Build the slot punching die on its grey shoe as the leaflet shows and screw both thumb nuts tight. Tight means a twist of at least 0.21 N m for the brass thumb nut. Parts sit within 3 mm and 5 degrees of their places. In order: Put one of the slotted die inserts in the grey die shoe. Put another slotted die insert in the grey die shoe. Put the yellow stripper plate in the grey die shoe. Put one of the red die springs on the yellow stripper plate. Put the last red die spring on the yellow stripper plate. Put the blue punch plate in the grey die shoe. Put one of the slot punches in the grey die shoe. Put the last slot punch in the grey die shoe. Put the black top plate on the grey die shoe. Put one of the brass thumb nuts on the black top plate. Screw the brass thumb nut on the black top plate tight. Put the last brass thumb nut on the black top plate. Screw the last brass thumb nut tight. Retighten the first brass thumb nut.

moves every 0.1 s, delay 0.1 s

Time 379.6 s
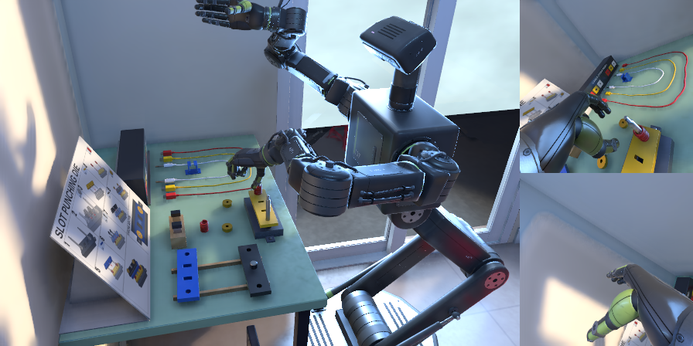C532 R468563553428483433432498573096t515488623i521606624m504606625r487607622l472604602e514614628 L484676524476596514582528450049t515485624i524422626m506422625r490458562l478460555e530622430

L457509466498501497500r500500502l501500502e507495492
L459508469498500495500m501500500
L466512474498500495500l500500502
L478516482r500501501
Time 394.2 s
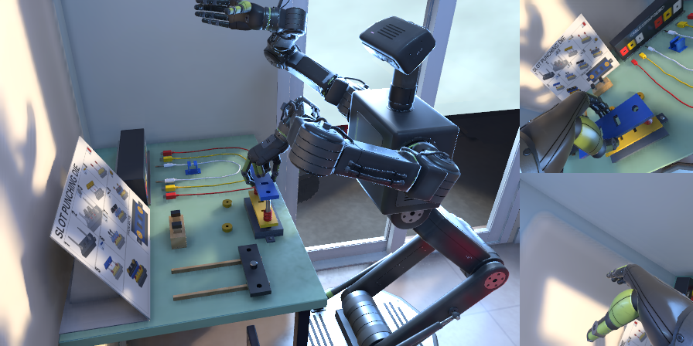C532 R468564553428483433432498573096t515488623i521606624m504606625r487607622l472604602e514614628 L499670517500600498597501523044t515484624i524425626m507425626r490457556l478458551e526609448

L502509499
L502509500
L501511499e497506502
L501512499e497506502
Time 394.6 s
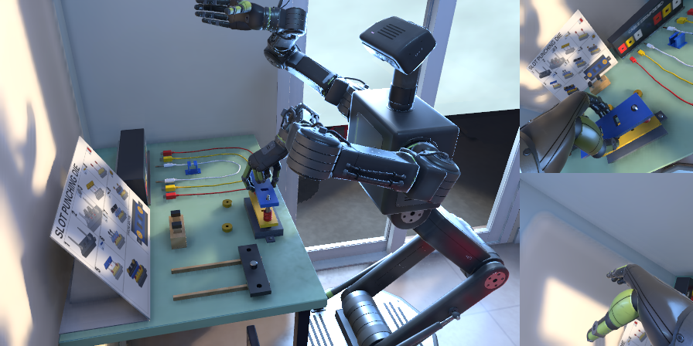C532 R468564553428483433432498573096t515488623i521606624m504606625r487607622l472604602e514614628 L499675517500600498597501523044t515484624i524425626m507425626r490457556l478458551e525611448

L501509499e498504502
L501507499e499502501
L501504499
L501501499
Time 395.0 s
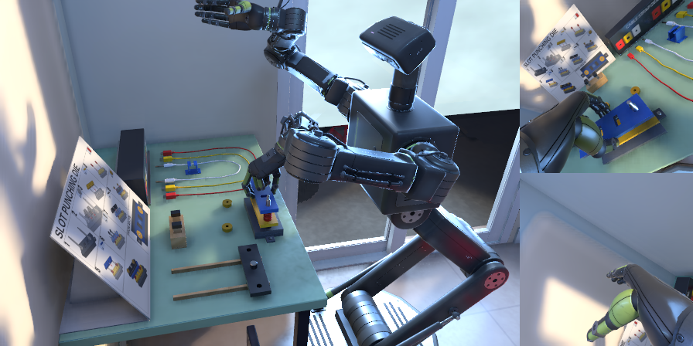C532 R467564553428483433432498573096t515488623i521606624m504606625r487607622l472604602e514614628 L499680517500600498597501523044t515484624i524425626m507425626r490457556l478458551e524614449

hold
hold
L501501499t502467491i498517496m499517494
L501502499t501488498i499506499m500506498
L501500499500500499500t500501500i500499500m500499500
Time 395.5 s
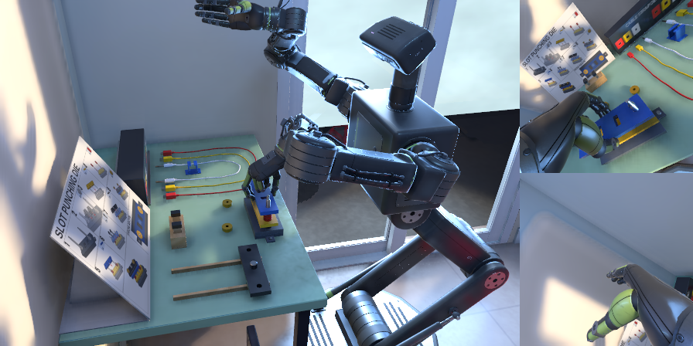C532 R468564553428483433432498573096t515488623i521606624m504606625r487607622l472604602e514614628 L499681517499600498597501523044t515484624i524425626m507425626r490457556l478458551e524614449

L501499499t500503500i500497500m500497500
L501497499t500504500i500495500m500495500
L501493499t500509500i500488500m500489500r500500503l501502503
L500481499t500506500i500493500m500493500r500501504l500501502
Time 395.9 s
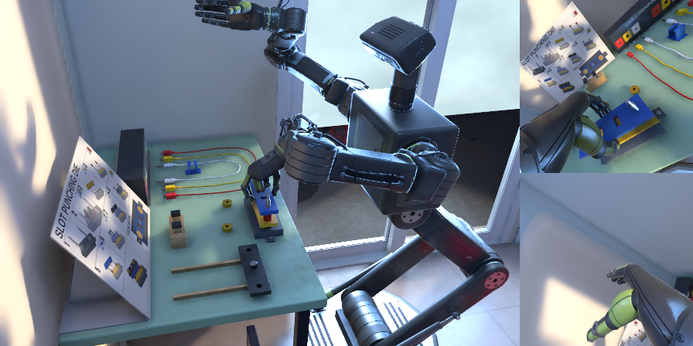C532 R467564553428483433432498573096t515488623i521606624m504606625r487607622l472604602e514614628 L499681517500600498597500523051t515488624i524422626m507422626r490457556l478458551e524614449

L496470498501500502500t500502500r500502507l500502505
L481471494503500508500t500498500i500501500m500501500r500501504
L464478489506500516500r500500504e508496482
L453490486508500521500r500500502l501500502e506505480
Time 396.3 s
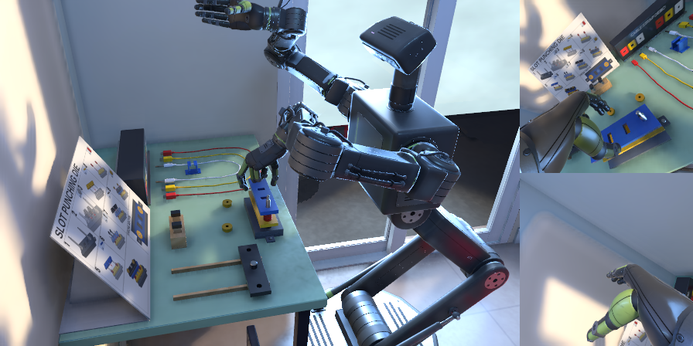C532 R468564553428483433432498573096t515488623i521606624m504606625r487607622l472604602e514614628 L495671516495600500597505523063t515493624i524415626m507415626r490459562l478461556e526610446

L448499485507501522500t500499500r500500502e502514482
L445504486504501515500r500500502l501500502e498518490
L444505487500500505500e496513498
L444505488497500493500r500501501e493508510
